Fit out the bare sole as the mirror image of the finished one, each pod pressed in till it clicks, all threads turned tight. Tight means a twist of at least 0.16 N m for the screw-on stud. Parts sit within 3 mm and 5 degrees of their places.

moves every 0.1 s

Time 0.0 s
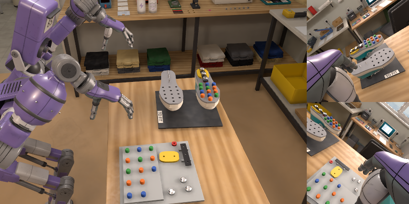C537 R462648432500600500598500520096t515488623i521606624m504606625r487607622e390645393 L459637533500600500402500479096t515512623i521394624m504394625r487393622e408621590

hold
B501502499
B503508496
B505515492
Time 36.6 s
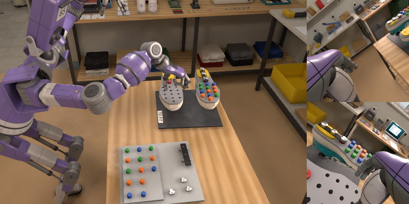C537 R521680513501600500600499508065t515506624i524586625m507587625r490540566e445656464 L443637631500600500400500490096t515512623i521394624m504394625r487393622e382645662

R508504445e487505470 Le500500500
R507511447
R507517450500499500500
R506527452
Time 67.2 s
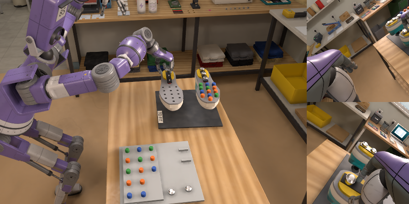C537 R511684559500600500600499504018t515525624i515573626m506543574r490540566e450651493 L443637631500600500400500491096t515512623i521394624m504394625r487393622e382645662

hold
Ri500492499
R502501500
R516501500i501491498
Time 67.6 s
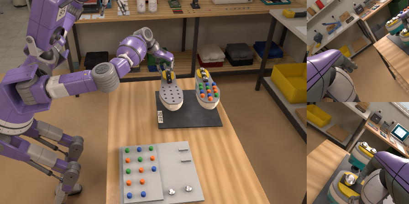C537 R512684559500600500600500504016t515525624i514569625m506543574r490540566e450651493 L443637631500600500400500490096t515512623i521394624m504394625r487393622e382645662

R528501503
R519500511500497500500i501500500
R501500519500494499500i500504501
R497499524500493499500e498498517
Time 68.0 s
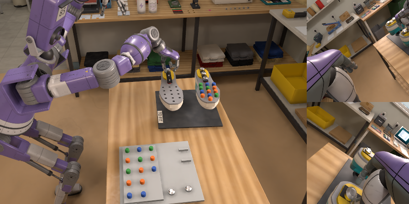C537 R517685564500600500600500510020t509521624i516568625m506543574r490540566e449652501 L443637631500600500400500491096t515512623i521394624m504394625r487393622e382645662

R498500525501493500500t506502500e498498518
R487500515501493500500t508506500e500500498
R475501499500494500500t505507499e503500475
R484499485500494499500t500502500
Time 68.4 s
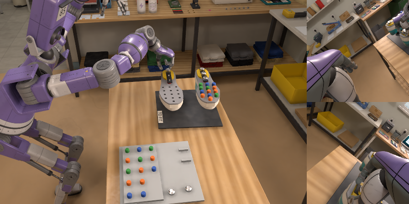C537 R511685568500600500598500520017t517525624i515571626m506543574r490540566e449652500 L443637632500600500400500490096t515512623i521394624m504394625r487393622e382645662

R500499479500493500500
R505500478500493501500
R506501476500494500500t499499500i499495499
R516500489500493500500i499493499
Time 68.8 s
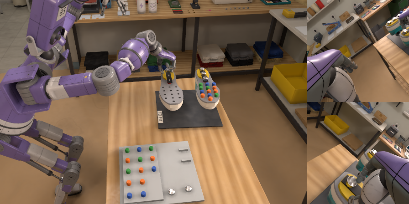C537 R514685559501600500595499530017t515525624i515570625m506543574r490540566e450653490 L443637631500600500400500490096t515512623i521394624m504394625r487393622e382645662

R526500505500493501500
R513501516500494500500i500499500
R496501519500493499500
R491501521500493500500i500501500
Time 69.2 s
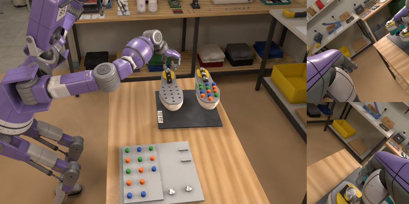C537 R518684565500600500592500540020t510521624i515569625m506543574r490540566e450654497 L443637631500600500400500491096t515512623i521394624m504394625r487393622e382645662

R491501523500494500500t506502500
R482500512t508506500e500497493
R475500494t506508500
R488500482t501502500
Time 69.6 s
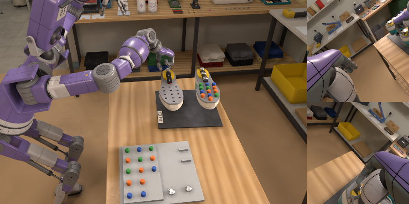C537 R510684567501600500590500544016t517525624i515570625m506543574r490540566e450653495 L443637632500600500400500490096t515512623i521394624m504394625r487393622e382645662

R505500480t499500500
R511501480500500501500t498499500
R510501477i499496500
R517500490i499493500
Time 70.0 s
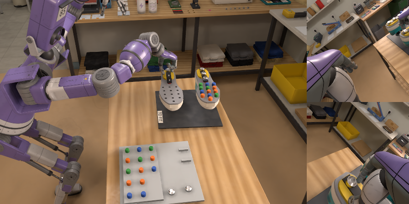C537 R515684559500600500590500544017t515525624i515571626m506543574r490540566e450655488 L443637631500600500400500490096t515512623i521394624m504394625r487393622e382645662

R524500508i500496500
R511501519i500499500
R494501519
R490501519500500499500
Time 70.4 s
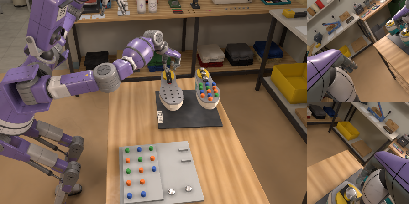C537 R517684565499600500590501544020t510522624i515569626m506543574r490540566e450654497 L443637631500600500400500491096t515512623i521394624m504394625r487393622e382645662

R490501522t506502500
R482500512t508506500e500495494
R475500494t506508499e501498473
R488500482t501502500e501500475
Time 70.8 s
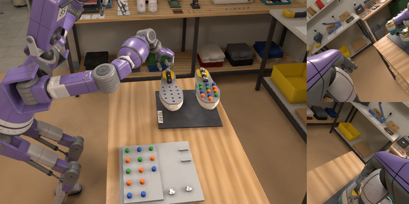C537 R510685567500600500590500544016t517525624i515570626m506543574r490540566e450654494 L443637632500600500400500490096t515512623i521394624m504394625r487393622e382645662

R506500481t499500500
R511501479t498499500
R511502476i499496499
R518501489
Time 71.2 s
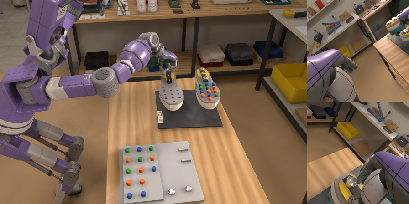C537 R515685559500600500590500544017t515525624i515570626m506543574r490540566e450654488 L443637631500600500400500490096t515512623i521394624m504394625r487393622e382645663

R524499508
R511500519i500499500
R493501519
R489501520
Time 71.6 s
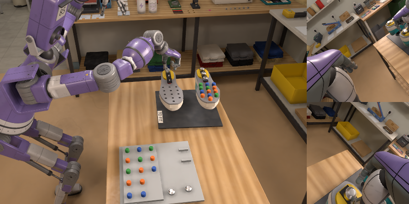C537 R517684565500600500590500544019t509522624i515569626m506543574r490540566e450654497 L443637631500600500400500491096t515512623i521394624m504394625r487393622e382645662

R490501523t507501501
R483500512t508505500
R476500493t506507500e501498472
R489500481t501502500
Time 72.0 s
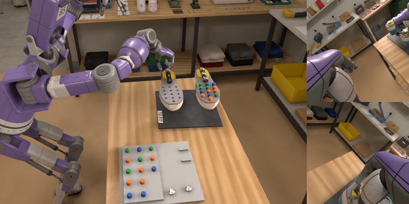C537 R510684567501600500590499544016t517525625i515569626m506543574r490540566e450654494 L443637632500600500400500490096t515512623i521394624m504394625r487393622e382644663

R506500481t499500500
R511501480t498499500
R510501476
R517501489i499494499
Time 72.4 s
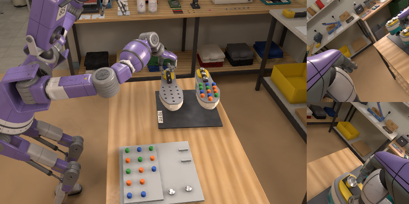C537 R514685559500600500590500544017t515524625i515570626m506543574r490540566e450654488 L443637631500600500400500490096t515512623i521394624m504394625r487393622e382644663

R525500508i500496499
R512500519i500499500
R495500519t500506499
R491500520t500509498
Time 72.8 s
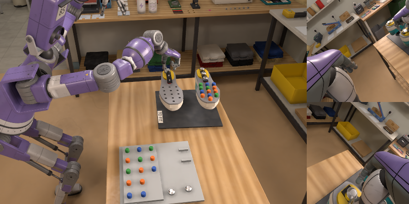C537 R517685565500600500590500544022t511520625i515569626m506543574r490540566e450654497 L443637631500600500400500490096t515512623i521394624m504394625r487393622e382644663

R492500521t502508499
R483500510t505510499e500497493
R475500494t506512499e501497472
R488500482t502502500
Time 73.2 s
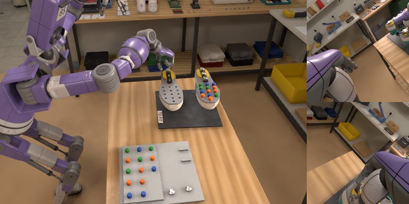C537 R510685567501600500590500544013t516528624i515570626m506543574r490540566e450653494 L443637632500600500400500490096t515512623i521394624m504394625r487393622e382645662

R506499481t500497501
R512500477
R511500472t499497500i498498499
R515501479i496495499
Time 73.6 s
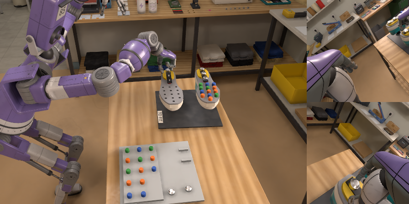C537 R513684560500600500589500545019t515525625i516573626m506543574r490540566e450654488 L443637632500600500400500490096t515512623i521394624m504394625r487393622e382645663

R513502499i498491498
R504501514i499498499
R498501515i499500500
R497501508
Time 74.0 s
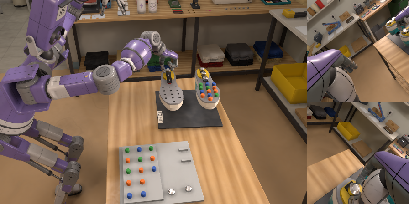C537 R515685564500600500590500544017t515524624i515569625m506543574r490540566e450654493 L443637632500600500400500490096t515512623i521394624m504394625r487393622e382645662

hold
R499500501
hold
hold
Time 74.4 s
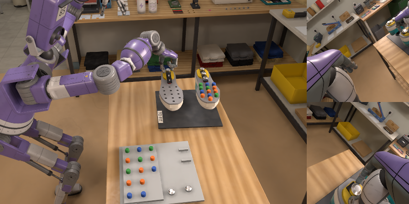C537 R515685564500600500590500544017t515524624i515570626m506543574r490540566e450654494 L443637632500600500400500490096t515512623i521394624m504394625r487393622e382645662

hold
R500500500500507500500t500502500i500496500
R500500500500513500500t500505500i500494500
R500500500500510500500i500494500
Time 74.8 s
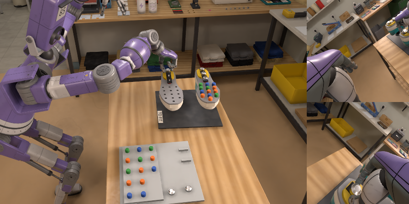C537 R515685564500600500594500534012t515527624i515566626m506543574r490540566e450654495 L443637632500600500400500490096t515512623i521394624m504394625r487393622e382645662

Rt500504500i501494500
Rt500501500i500497499
R500500500t501514496i502484495m500500499r500500498
Rt503528490i505472488m500500497r500500497
Rt504536484i507464482r500500497
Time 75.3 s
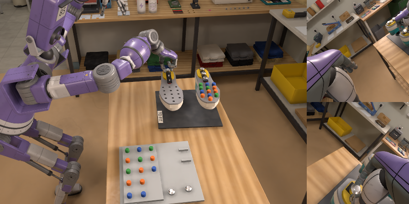C537 R515685564500600500595500532008t514530624i515563625m506543572r490540564e450654495 L443637632500600500400500490096t515512623i521394624m504394625r487393622e382645662

Rt505535484m500500497r500500497
Rt505536484i507465482m500500497r500500497
Rt507536484i507465482m500500497r500500497
Rm500500497r500500497
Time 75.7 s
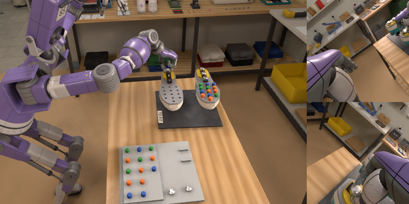C537 R515685564500600500595500533008t514530624i516562625m506543568r490541560e450654495 L443637632500600500400500490096t515512623i521394624m504394625r487393622e382645662

R500500500500501500500
R500500499500506500500m500500497r500501497
R500500499500512500500
R500500500500514500500m500500497e499493508
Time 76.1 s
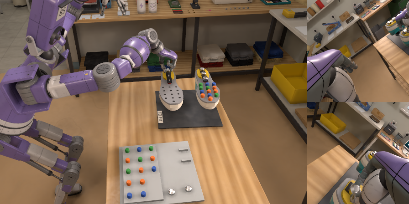C537 R515685564500600500598500521007t514530624i515562625m506543565r490541557e450653496 L443637631500600500400500490096t515512623i521394624m504394625r487393622e382645662

R499500502500514500500t507536483m500501498r500501499
R499500502500515500500
R499500502500515500500
R499500502500514500500
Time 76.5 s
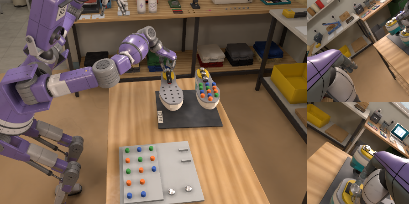C537 R515685564500600500600500499007t511531623i515561625m506544563r490542556e449651500 L443637631500600500400500490096t515512623i521394624m504394625r487393622e382645662

R499500502500514500500
R500500502500514500500
R500499502500515500500t513535484m500501499r500501499
R499499501500515501500
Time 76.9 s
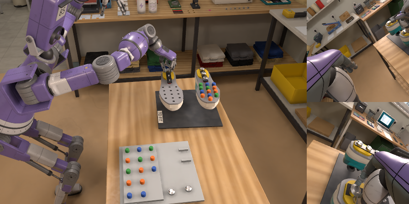C537 R515685564500600500598500478006t508532623i516561625m506545563r490543556e448650507 L443637631500600500400500490096t515512623i521394624m504394625r487393622e382645662

R499500501500514500500t517535483i507468483
R499500502500510500500
R499500502500507500500
R500500500500500500500
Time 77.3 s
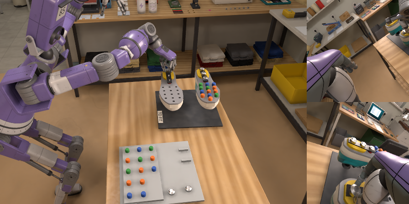C537 R515685564501600500594499466007t507531623i516561625m506545563r490543555e447650511 L443637631500600500400500490096t515512623i521394624m504394625r487393622e382645662

Rt519535483
hold
hold
Rt518536482i506469484
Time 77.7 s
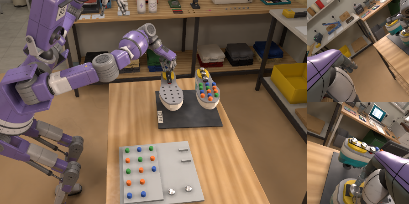C537 R515685563501600500595499469007t509531623i516560625m506545563r490543555e447650510 L443637631500600500400500490096t515512623i521394624m504394625r487393622e382645662

Rt518535484i506470486
R500500502t509518495i502485495
R499500504t499500500i499500500
R499500504500498500500t499499500i500501500
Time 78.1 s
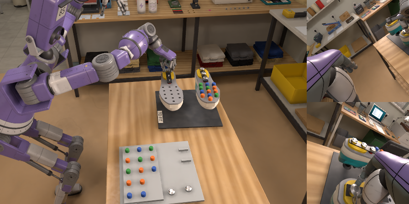C537 R515685564501600500595499469010t508529624i515563626m506545563r490543555e447650511 L443637631500600500400500490096t515512623i521394624m504394625r487393622e382645662

R499500503500493500500t500499500i500501500
R500500501500486501500t502498499i501500499
R500500501500479501500t501497499i500501499
R500500501500476501500t504491500i500508499m500500502r500498504
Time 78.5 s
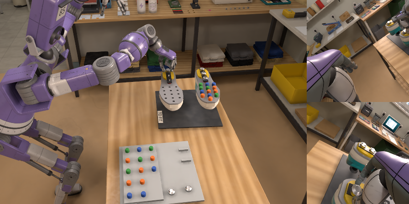C537 R515685565500600500600500493014t509526623i515566625m506545563r490543555e449651505 L443637631500600500400500490096t515512623i521394624m504394625r487393622e382645662

R500500500500475500500t505490501i500513500m500498507r500499505
R500500499501475500500t505493501m500499508r500499505
R500500499501476500500i500504501m500499508r500499506e502503481
R500500499500481500500m500500505r500499505
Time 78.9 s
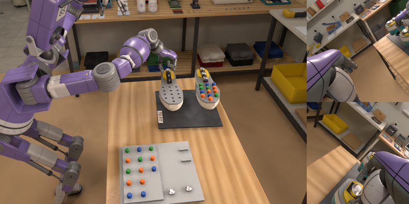C537 R515685564500600500596500529027t514518624i515577626m506544572r490541563e450653497 L443637631500600500400500490096t515512623i521394624m504394625r487393622e382645662

Rr500499504
R500499501
Rm500500501
R500500500i500498500
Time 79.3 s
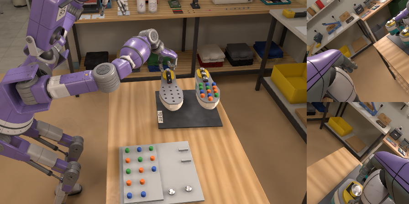C537 R515685565500600500594500533027t514518624i515576626m506544574r490540566e450653496 L443637632500600500400500490096t515512623i521394624m504394625r487393622e382645662

R500500500500495500500t501504501i500494500
R500500500500489500500
R501500499501485500500t501505500i500494499
R501501499501484500500t500505500i499493500
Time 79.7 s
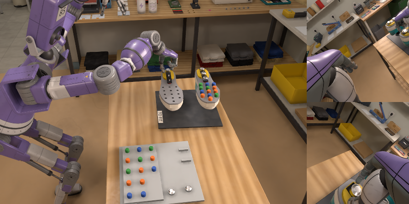C537 R515685564500600500587500549019t515522625i516569625m506544574r490540566e450655494 L443637632500600500400500490096t515512623i521394624m504394625r487393622e382645662

R500501499500488500500t500505500
Rt500505500i500495500
Rt500505500i501493500
R500500500t500505500i500497500
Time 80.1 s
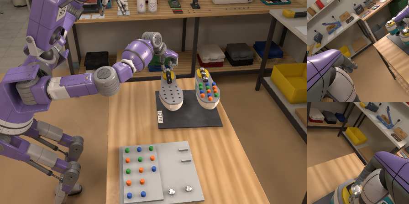C537 R515685564500600500583500555011t515528625i515564626m506544574r490540566e450656493 L443637632500600500400500490096t515512623i521394624m504394625r487393622e382645662

Rt500502500i500498499
Rt501515495i503483494m500500499r500500499
Rt503528489i506470487m500500497r500500497
Rt503531487i506467485
Rt502523492i505475490m500500497r500500497
Rt501516495i503482494m500500497r500500497
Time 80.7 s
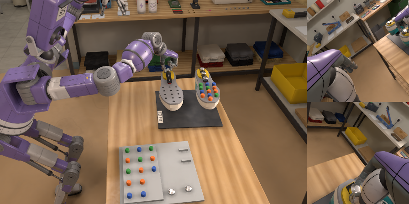C537 R515685564500600500583500555008t516530624i515562625m506544571r490540562e450656493 L443637631500600500400500490096t515512623i521394624m504394625r487393622e382645662

Rm500500497
Rm500500497r500500497
Rm500500497
R500500500500503500500m500500497r500501497
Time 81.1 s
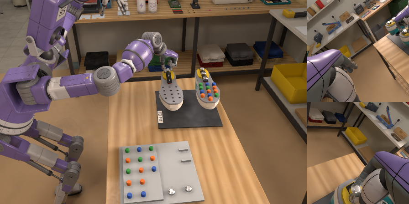C537 R515685564500600500583500555008t516530624i515562626m506544568r490540559e450656493 L443637631500600500400500490096t515512623i521394624m504394625r487393622e382645662

R500500500500509500500
R500500500500514500500m500500497r500501498
R500500500500515500500
R500500500500515500500
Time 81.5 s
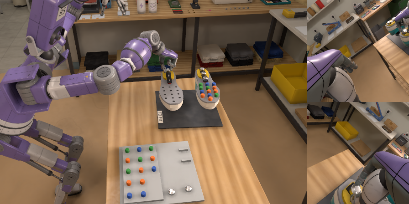C537 R515685565500600501592500540008t513530624i515562626m507544564r490542556e450655494 L443637632500600500400500490096t515512623i521394624m504394625r487393622e382645662

R500500500500515500500t504517495m500501498r500502499
R500500499500515501500t506521493i504479492m500501499
R500500499500515501500t507524491i504475490e499492510
R500500500499515500500t509528489i504472487
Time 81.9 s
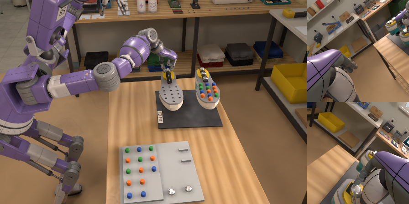C537 R515685564499600501598500518008t511530624i519561626m507545563r490544555e450653498 L443637632500600500400500490096t515512623i521394624m504394625r487393622e382644662

R499500500499515500500t509531487i502469485
R499500500500512500500t510527489i501473487
R500500499500508500500t513531487i504470485
R500499499500506500500t516534485i505467483
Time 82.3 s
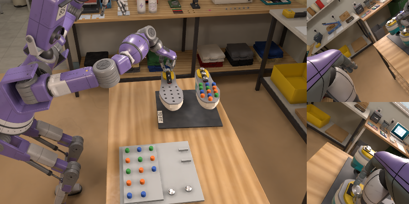C537 R515685565500600501600500500007t508531623i518561625m507545563r490544555e449652502 L443637632500600500400500490096t515512623i521394624m504394625r487393622e381644663

R499499499499505500500t516536483i505466481
R499500498499505500500t517536483i506466482
R499500498500506501500
R499499499500506501500t517536483
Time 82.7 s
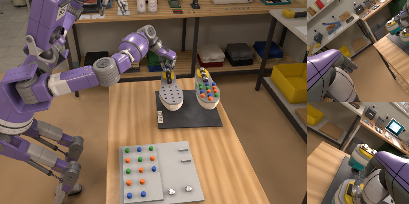C537 R515685565500600501600500493007t509531624i517561625m507545563r490544555e449651504 L443637632500600500400500490096t515512623i521394624m504394625r487393622e382644663

R499500499500505500500
R499500499500505500500
R500500500500500500500t517536482
hold
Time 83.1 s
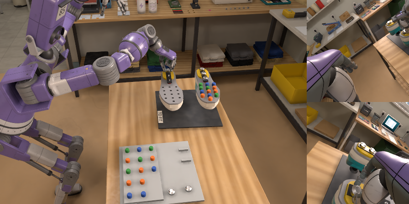C537 R515685565500600501599500488008t509530624i516561625m507545563r490544555e449651505 L443637632500600500400500490096t515512623i521394624m504394625r487393622e382644663

Rt518537482i506467483
hold
hold
hold
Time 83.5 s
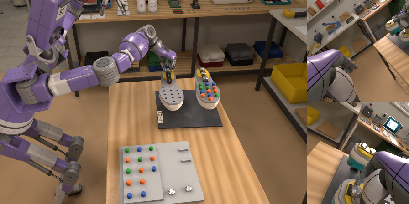C537 R515685565500600501599500490008t511530624i516561625m507545563r490544555e449651504 L443637631500600500400500490096t515512623i521394624m504394625r487393622e382644663

Rt512524492i503479492
R499500500499501501500t502504499i500496499
Rt500499500i500501500
R500499500t500498500i499501500
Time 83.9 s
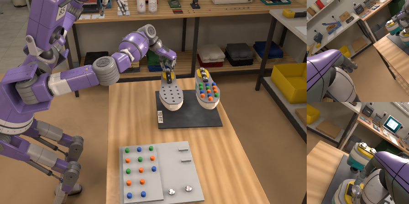C537 R515685565500600500599500489010t510529624i517563626m507545563r490544555e449651505 L443637632500600500400500490096t515512623i521394624m504394625r487393622e382644663

Rt501498500i500501500
R500497500t501498500i500501500
R500492500t502494500i499507499m500499503r500499503
R500487498t503490500i499513499m500499506r500499505
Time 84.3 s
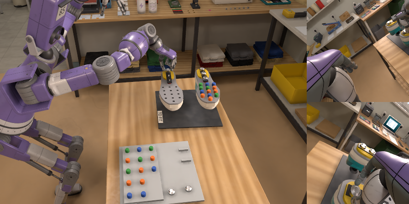C537 R515683565499600500599501489015t511525624i516566626m507545563r490543556e448650506 L443637631500600500400500490096t515512623i521394624m504394625r487393622e382644663

R501484486500501500500t503491501i499511500m500500506r500499505
R503484471500503500500t503495500m500500506r500499505
R504490458500504500500m500500505r500499505
R505497450500504500500t501500500m500499504r500498504e501500456
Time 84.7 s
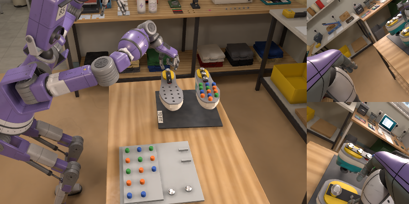C537 R516677553500600500599500485028t515517624i515577626m507544571r490542563e449648497 L443637632500600500400500490096t515512623i521394624m504394625r487393622e381644663

R506502447500504500500r500499503e499500455
R505503447500504500500
R505503447500503500500m500500501r500500501
R505502447500503501500
